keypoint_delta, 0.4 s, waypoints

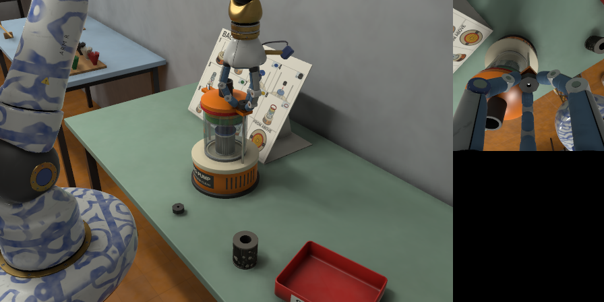R 42 410 867, 1 100 -1, -56 0 -83, 26, tips 0 -20 147, 19 11 146, -19 9 146. Base. Camera 665, 0 53 85, 100 0 0

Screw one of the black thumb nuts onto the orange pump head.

R501499499458501511542500490t500497499i502501500m498503499 B500500500
